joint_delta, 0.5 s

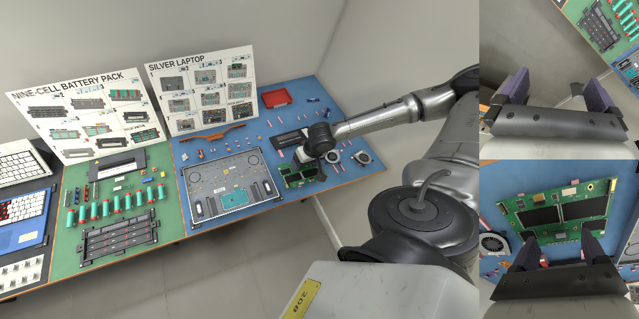R joints 51 97 -95 131 61 -55 -106, 234 -457 56, 0 0 -100, 52 86 0, 70. L joints 125 60 -112 93 107 -98 31, 511 403 417, 0 0 -100, 0 -100 0, 94. Torso joints 384. Base. Head -48 62. Camera 203 -48 694, 31 -35 -88, -74 -67 0

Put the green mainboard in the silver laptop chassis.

R485476488477477520516500 E500500
